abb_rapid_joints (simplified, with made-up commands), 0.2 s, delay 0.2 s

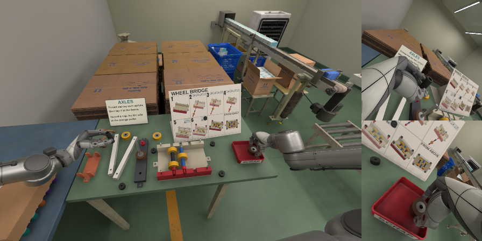R joints 35 90 -85 117 6 -35 100, 505 -470 36, 0 0 -100, 99 -13 0, 28, tips 13 19 134, 16 78 135, 7 48 68, -11 47 60. L joints 52 82 -82 127 130 23 26, 573 210 193, 19 -94 -30, -98 -20 0, 12, tips 16 -36 134, 25 -64 136, 7 -65 135, -11 -47 60. Torso joints 803. Base. Camera 137 -16 666, 71 -13 -69, -18 -98 0
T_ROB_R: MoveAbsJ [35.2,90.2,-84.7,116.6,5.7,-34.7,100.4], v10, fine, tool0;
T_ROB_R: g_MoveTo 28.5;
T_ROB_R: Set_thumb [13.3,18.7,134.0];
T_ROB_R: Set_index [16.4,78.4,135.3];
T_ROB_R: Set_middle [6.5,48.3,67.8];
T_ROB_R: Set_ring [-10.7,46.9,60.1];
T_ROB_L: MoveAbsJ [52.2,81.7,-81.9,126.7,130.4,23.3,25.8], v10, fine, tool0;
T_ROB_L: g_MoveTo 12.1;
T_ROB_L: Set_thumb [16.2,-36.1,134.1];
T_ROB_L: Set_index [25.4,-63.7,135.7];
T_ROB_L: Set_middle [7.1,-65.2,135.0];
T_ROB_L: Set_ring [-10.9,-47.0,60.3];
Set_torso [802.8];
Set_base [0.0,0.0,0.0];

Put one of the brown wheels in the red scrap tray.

T_ROB_R: MoveAbsJ [34.0,88.7,-84.3,115.1,4.3,-34.6,101.2], v30, fine, tool0;
T_ROB_R: g_MoveTo 13.2;
T_ROB_R: Set_thumb [13.3,35.7,131.0];
T_ROB_R: Set_index [18.1,61.6,131.9];
T_ROB_R: Set_middle [6.5,48.3,67.7];
T_ROB_R: Set_ring [-10.7,47.0,60.1];
T_ROB_L: g_MoveTo 0.5;
T_ROB_L: Set_thumb [12.1,-52.6,128.3];
T_ROB_L: Set_index [24.3,-56.2,133.3];
T_ROB_L: Set_middle [6.3,-57.1,131.0];
T_ROB_L: Set_ring [-10.9,-47.0,60.4];
